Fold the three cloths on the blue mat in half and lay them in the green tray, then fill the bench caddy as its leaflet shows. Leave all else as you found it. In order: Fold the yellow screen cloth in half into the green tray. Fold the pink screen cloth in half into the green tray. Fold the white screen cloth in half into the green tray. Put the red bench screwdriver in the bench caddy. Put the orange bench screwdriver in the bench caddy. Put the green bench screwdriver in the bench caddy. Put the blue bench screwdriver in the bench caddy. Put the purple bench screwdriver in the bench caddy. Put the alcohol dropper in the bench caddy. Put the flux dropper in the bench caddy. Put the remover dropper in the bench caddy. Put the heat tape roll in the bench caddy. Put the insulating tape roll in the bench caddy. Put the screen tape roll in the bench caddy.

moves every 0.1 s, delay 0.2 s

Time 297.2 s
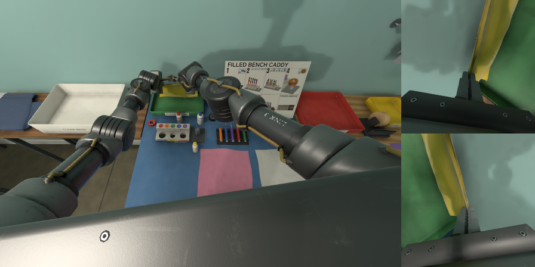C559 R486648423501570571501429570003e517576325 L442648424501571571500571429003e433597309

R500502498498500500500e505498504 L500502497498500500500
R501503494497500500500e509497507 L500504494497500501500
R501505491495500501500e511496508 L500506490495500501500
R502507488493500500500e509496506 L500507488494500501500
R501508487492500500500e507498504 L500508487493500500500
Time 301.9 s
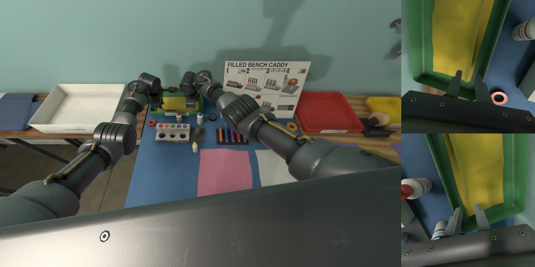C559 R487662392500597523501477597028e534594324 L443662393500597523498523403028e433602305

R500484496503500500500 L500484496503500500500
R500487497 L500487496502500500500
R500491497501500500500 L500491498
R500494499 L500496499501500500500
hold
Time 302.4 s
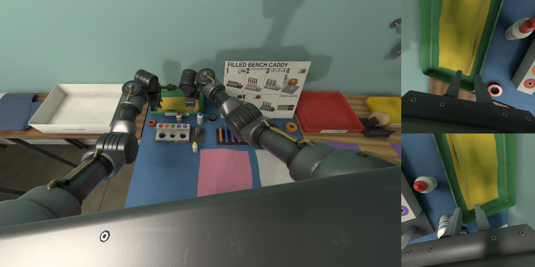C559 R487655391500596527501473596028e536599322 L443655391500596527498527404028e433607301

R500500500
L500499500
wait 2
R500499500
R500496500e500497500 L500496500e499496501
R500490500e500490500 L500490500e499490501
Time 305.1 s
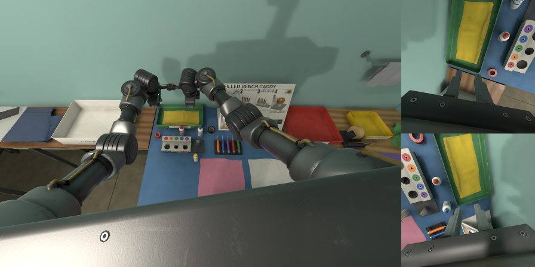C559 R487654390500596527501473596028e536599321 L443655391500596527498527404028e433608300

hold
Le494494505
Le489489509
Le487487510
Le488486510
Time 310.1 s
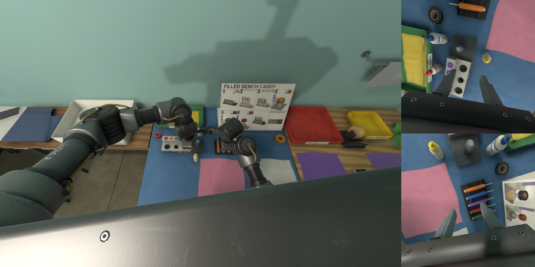C559 R531673335500598519503481598052e560640259 L487673337501598519497519402052e428590312

R524519462495501500500 L524519462495501500500
R522521461495501500500 L522521462495501500500
R519522462495500500500 L521522463494500500500e524506494
R519525461494500500500 L520524462494500500500e525498499
R517526461493500500500 L517525462493500501500e525499497
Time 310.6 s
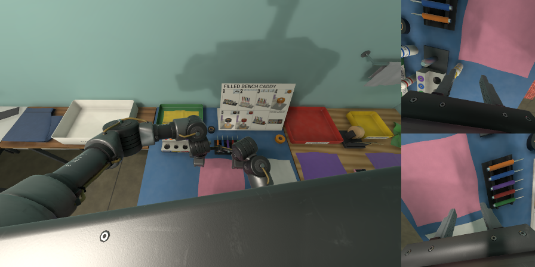C559 R543683316500599512505488599052e564641238 L500683318501599511496511401052e440599307

R515524465493500500500 L514523465493500501500e519508491
R511519473494500500500 L511518472494500500500
R506512483 L506511483
R502506492 L502506492
hold
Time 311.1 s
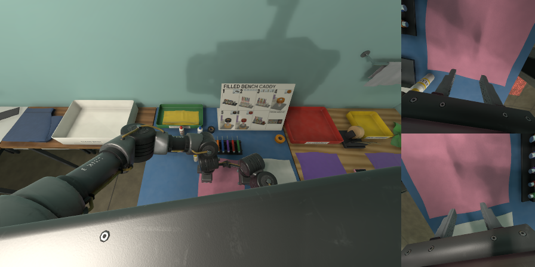C559 R551695299500600501505499600052e565638222 L508694301500600500496500400052e451603303

hold
hold
R500503500 L499504500
R499508500 L499508501500501500500
R499513500499501500500 L498515501
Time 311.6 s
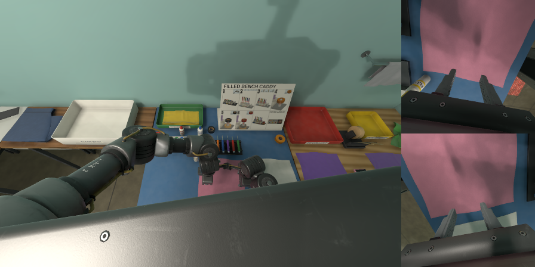C559 R551695298500600501505499600052e565638222 L508695300500600500496500400052e451603302

R500517501 L499518501
R500519501 L499520501500501500500
R500519500 L499519502
R500515500 L499517501
R500511500 L499512501
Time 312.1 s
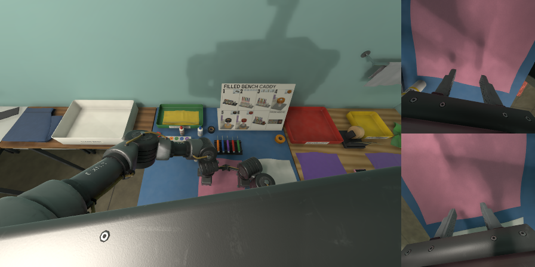C559 R551704298500600500506500600052e569638224 L507704301500600500494500400052e452607299

R499508500 L500508500500500500500
R499506500 L499507500
R500505500 L500505499
R500504500 L500504500
hold
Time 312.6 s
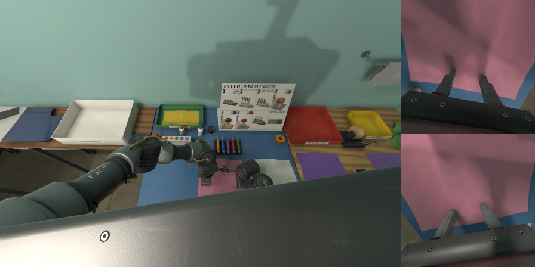C559 R551709298500600500506500600052e571638225 L507709301500600500494500400052e454609297

hold
hold
R500503500499500500490 L500503500499500500490
hold
hold
R501503499500500500497
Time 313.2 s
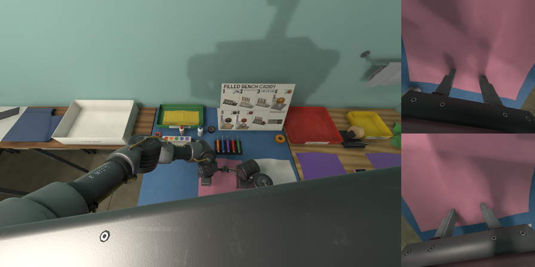C559 R551709299500600500506500600048e571638226 L507709301500600500494500400052e454609298

hold
hold
hold
L499503499500500500496
L499503499
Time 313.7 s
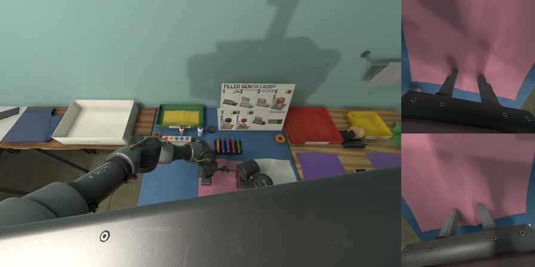C559 R551709299500600500506500600041e571638226 L507709301500600500494500400044e454609298

hold
hold
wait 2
R500500500 L500500500
hold
hold
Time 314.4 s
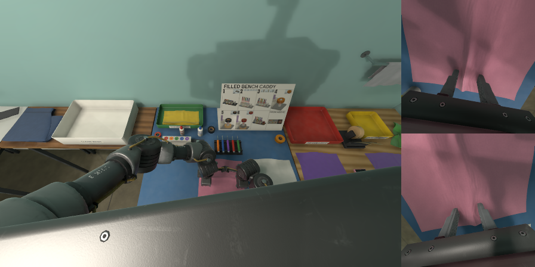C559 R551709299500600500506500600041e571638226 L507709301500600500494500400041e454609298

hold
hold
R500500500500500500490 L500500500500500500490
hold
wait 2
L500500500500500500497
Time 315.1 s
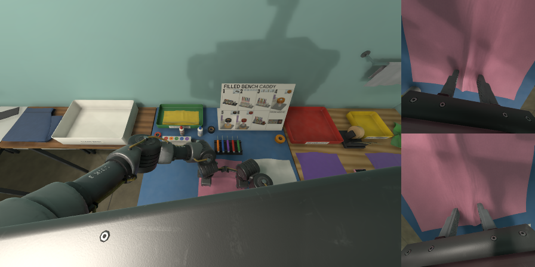C559 R551708299500600500506500600033e571638226 L507708301500600500494500400033e454609297

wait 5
L500501500500500500503
hold
L500500500
hold
hold
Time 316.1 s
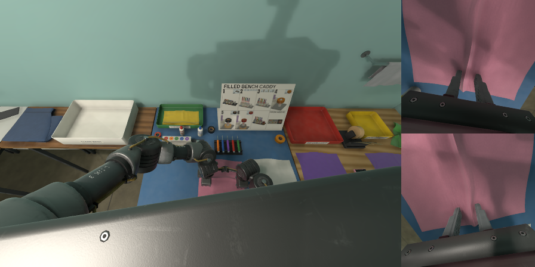C559 R551708299500600500506500600030e571638226 L507709301500600500494500400031e454609297

L500500500500500500497
L500500500500500500490
L500500500500500500490
L500500500500500500497
hold
hold
L500501500500500500510
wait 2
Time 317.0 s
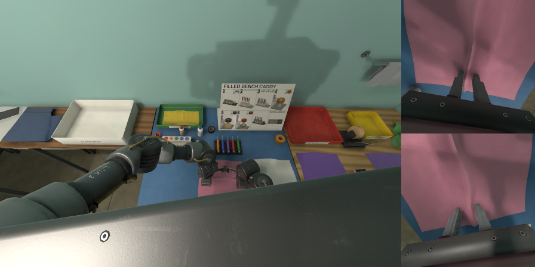C559 R551708299500600500506500600030e571638226 L507708301500600500494500400022e454609297

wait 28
R500501500500500500490 L500500500500500500490
hold
hold
hold
R500500500500500500497 L500500500500500500497
hold
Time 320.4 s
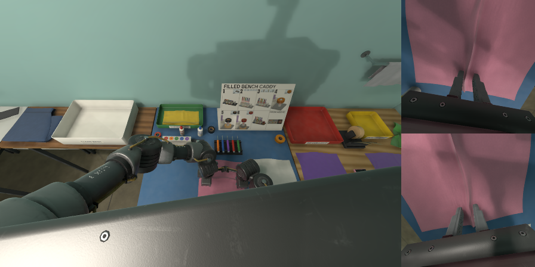C559 R551709299500600500506500600021e571638226 L507709301500600500494500400021e454609297

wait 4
R500501500500500500491 L500500500500500500491
R500500500500500500491 L500500500500500500491
R500500500500500500491 L500500500500500500491
L500500500500500500494
R500501500500500500495
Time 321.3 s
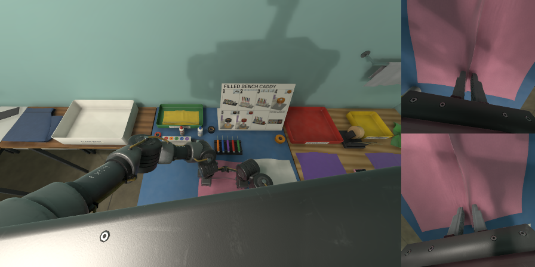C559 R551708299500600500506500600012e571638226 L507709301500600500494500400007e454609297

L500500500500500500495
hold
hold
hold
hold
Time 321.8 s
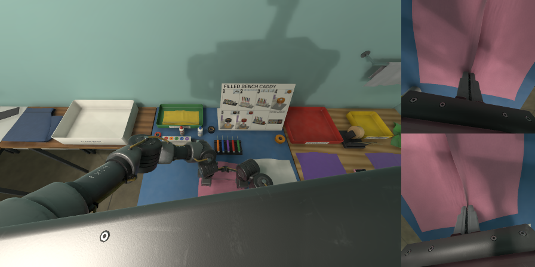C559 R551709299500600500506500600002e571638226 L507708301500600500494500400002e454609297

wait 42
R500499500500500500536 L500499500500500500536
R500498500 L500498500
hold
hold
hold
hold
hold
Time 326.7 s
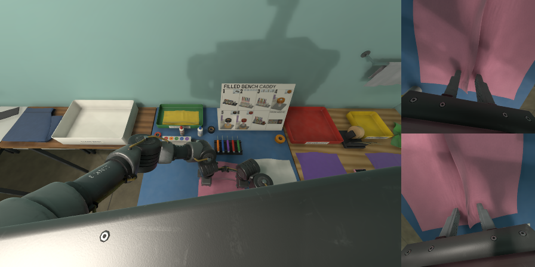C559 R551708299500600500506500600038e571638225 L507708301500600500494500400038e454608298

hold
R501499497 L499499497
R501498495 L499499495
R500498493 L499498494500500499500
R500498494 L499498494
R500499496
L500500498500501500500
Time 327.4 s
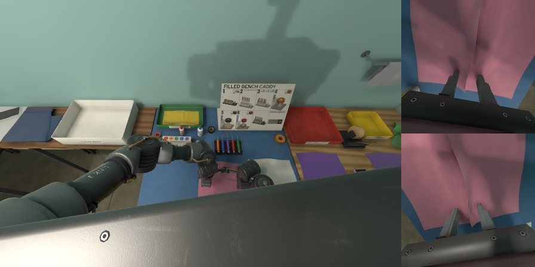C559 R551707297500600500506500600038e571638224 L507708300500600500494500400038e453609297

L500500500
hold
hold
R500502500 L500502500
R500504500 L500504500
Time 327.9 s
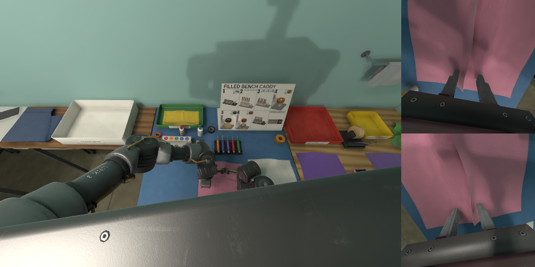C559 R551707296500600500506500600038e571638223 L507707299501600500493500400038e452609297

R500505500 L500506500
R500505500 L500505501
R500504500 L500504501
hold
hold
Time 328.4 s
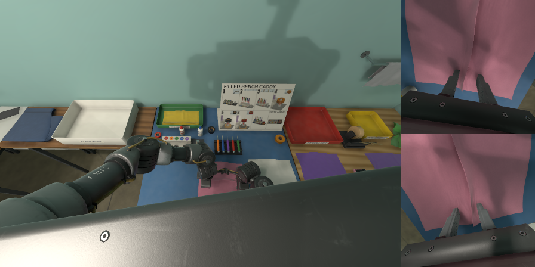C559 R551709297500600500506500600038e572638224 L507709299500600500493500400038e453609297

R500504500499501500497 L500504501500500500497
hold
R500504500500500500500
R500504499500500500497 L500504500500500500497
hold
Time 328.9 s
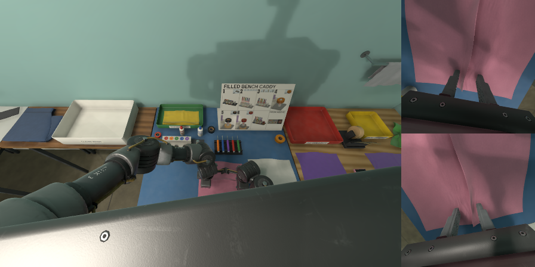C559 R551709297500600500507500600036e572638224 L507709299500600500493500400037e453609297

R501504500500500500497 L500504500500500500497
hold
R501504500500500500497 L500504501500500500497
hold
R501504500500500500497 L500504501500500500497
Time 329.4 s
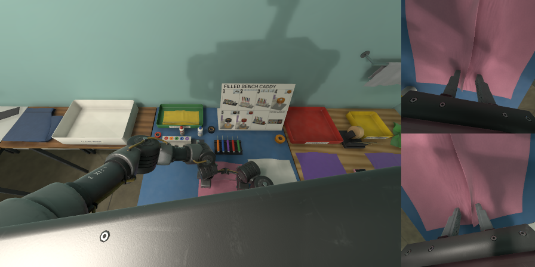C559 R551709297500600500507500600032e573638224 L507709299500600500493500400033e453609297

hold
R501504501500500500497 L500504501500500500497
hold
R501504501500500500497 L500504501500500500497
hold
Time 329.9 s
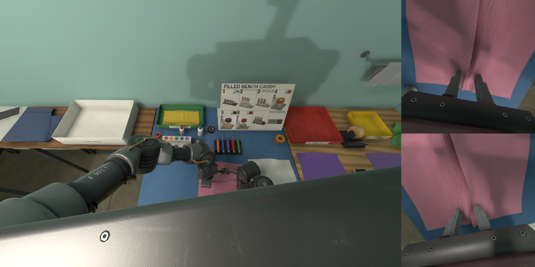C559 R551709297500600500507500600029e572638224 L507709299500600500493500400030e453609297

R500504500500500500497 L500504501500500500497
hold
R501504500500500500497 L500504500500500500497
hold
R500504500500500500497 L500504500500500500497
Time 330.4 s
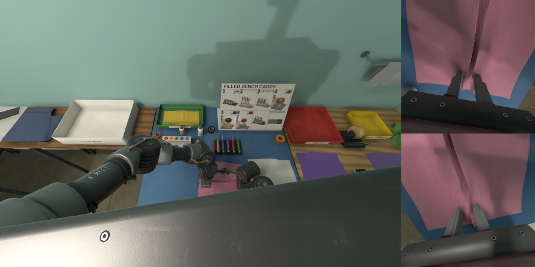C559 R551709296500600500507500600025e572638224 L507709299500600500493500400026e453609297

hold
R501504501500500500497 L500504501500499500497
hold
R501504501499500500497 L499504501500500499497
hold
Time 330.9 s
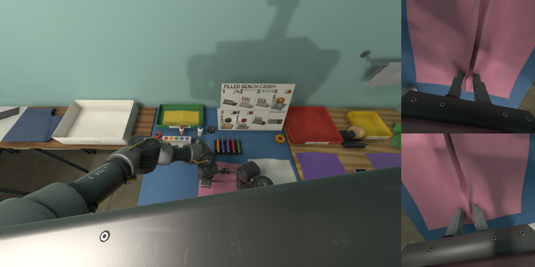C559 R551709297500600500507500600022e572638224 L507709299500600500494500400023e453609297

R500504500500500500497 L499504501500500500497
hold
R500504499500500500497 L500504501500500500497
hold
R501504500499500500497 L499504501500500500497
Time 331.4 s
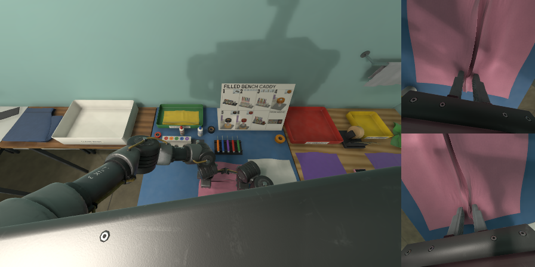C559 R551709297500600500507500600017e572638224 L507709299500600500493500400019e453609297

hold
R501504500500500500497 L499504501500500500497
hold
R500504499500500500497 L499504501500500500497
hold
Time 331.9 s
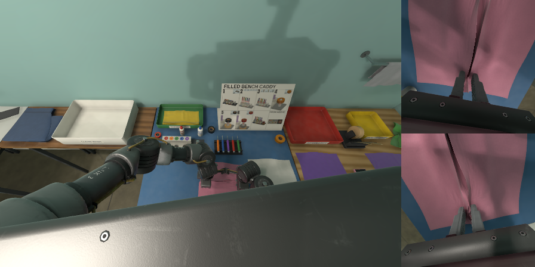C559 R551709297500600500507500600013e572638224 L507709299501600500493500400016e453609297

R501504500499500500497 L499504501500500500497
hold
R500504500500500500497 L499504501500500500497
hold
L499504501500500500497
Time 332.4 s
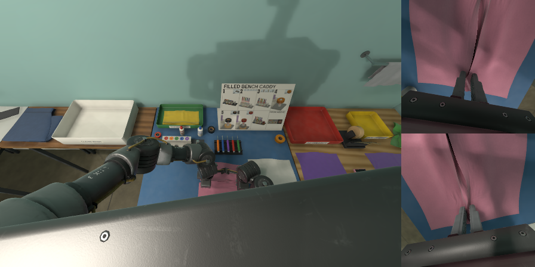C559 R551709297500600500507500600005e572638224 L507709299501600500493500400011e453609297

hold
R501504499499500500497
hold
hold
L499504500500500501495
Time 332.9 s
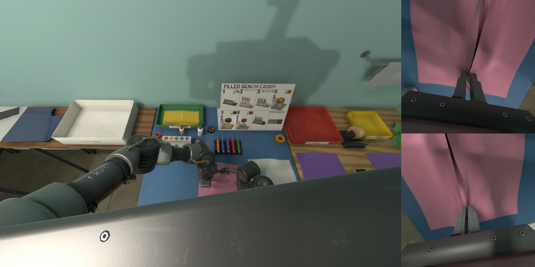C559 R551709297500600500507500600003e572638224 L507709299501600500493500400010e453609297

L499504500500500501495
hold
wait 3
R501502499 L499502501
R501499499 L499499501
R500497499 L500497501
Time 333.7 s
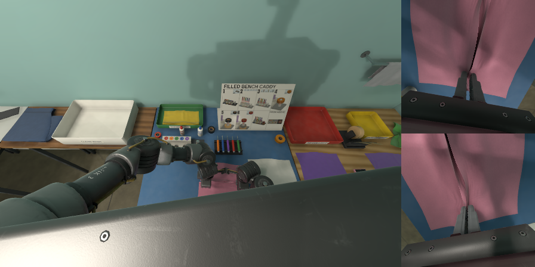C559 R551709297500600500507500600003e572638224 L507709299500600500493500400008e453609297

R500494500 L500494501501499500500
R500487501502500500500 L499487501502499500500
R499480502503500500500 L499480501503500500500
R499476502503500499500 L498477502503500500500
R499475502504500499500 L498476502503500500500
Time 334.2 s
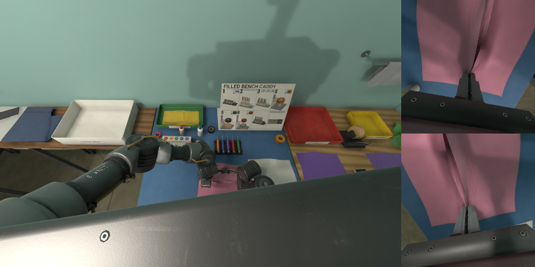C559 R551706296500600500507500600003e570638222 L507705299500600501494501400003e451608298

R500476502504500500500 L499476502504500500500
R500476502504500500500 L499476501504500500500e498489509
R499476502503500500500 L499476502504500500500e499487510
R499476502504500499500 L499476503504500500500e501483512
R498477503504500499500 L498477503504500500500e503479514
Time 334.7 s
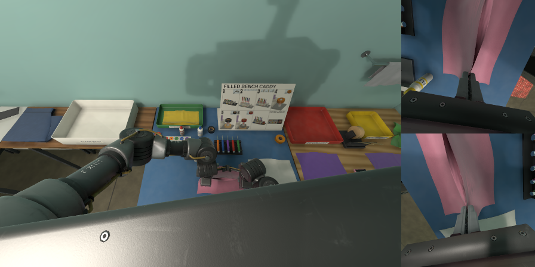C559 R550693297500600507507493600003e570637219 L506693300501600507494507400003e448604302

R499476505504499499500 L497477504504500500500e505475516
R498477507504499500500 L497477506504500500500e505473516
R496477507505500500500 L496477506504499500500e506472515
R495477508505500500500 L495477506505499500500e506471514
R496477508505499500500 L495477507505499500500e507470513
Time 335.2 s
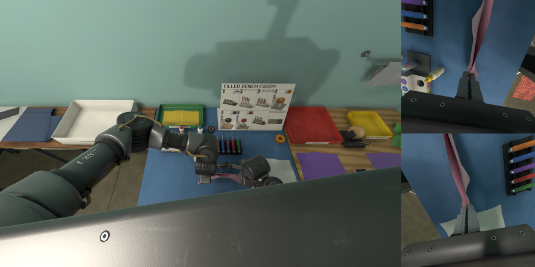C559 R549679300501599515506485599003e571637219 L505680302502599516494516401003e450590311

R496477509505499500500 L495477507505500500500e508468512
R496478508505500499500 L495477507504499500500e509468510
R497482507504500499500 L496481506503499500500e508473507
R498487505503500500500 L497487505503500500500e507479505
R498493503 L498493502e504490502
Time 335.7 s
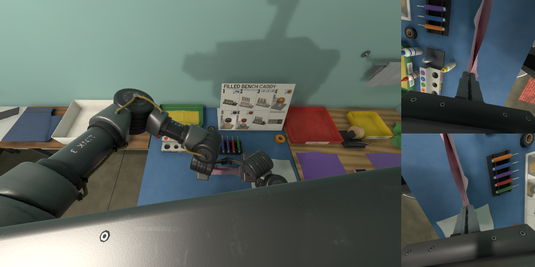C559 R547669304501597523505477597003e572637222 L503669305502597524495524403003e453577316

R499497501501500500500
hold
hold
hold
R497496506502500500500 L496496506502499501500
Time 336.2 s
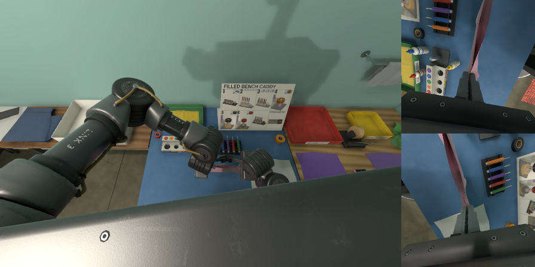C559 R546665305501597526505474597003e572638223 L502665307502597526495526404003e455572317

R493492513504499499500 L491492512504499501500
R487486521506499499500 L486486520506499500500e492482506
R483483526507498500500 L482483526507498500500e493471508
R480482530508498500500 L480481531508498500500e492469507
R480483531508498500500 L480483530508498500500
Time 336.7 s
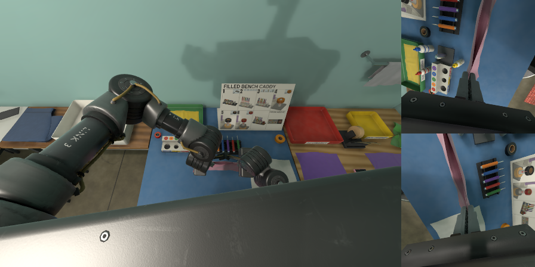C559 R544662310501595530504470595003e572639228 L499662311501595531496531405003e453569319

R481484531508499499500 L479485529508499500500
R480486531507499500500 L478486530507499500500
R479489532507499500500 L479488531506499500500
R479491532506500500500 L479491532506499501500
R479492533506500500500 L478493533505500501500
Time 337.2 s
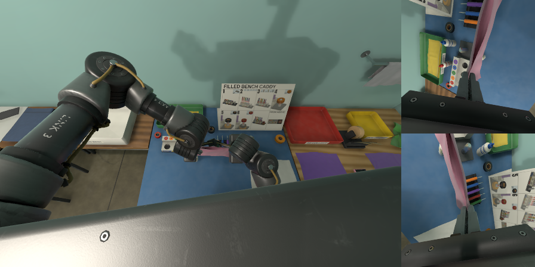C559 R534654325501590543501457590003e570641246 L489654326501590543499543410003e445557322

R479494533505500500500 L478495532505500500500
R478494533505500500500 L478495532505500500500
R478494532504500500500 L478495532505500500500
R478495532504500500500 L478495533504500500500
R479495533504500500500 L478495533504500500500
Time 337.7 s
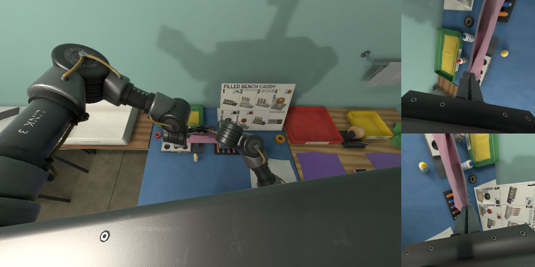C559 R522650343501585552501448585003e568638270 L477650344500585552499552415003e428554322

R480495534505499500500 L479495533504500500500
R481496534504499500500 L481496533504500500500
R482497535504500500500 L482497534504500500500
R483498535503500500500 L483498535504500500500e486498497
R485498536503500500500 L484499536504500500500e489497499
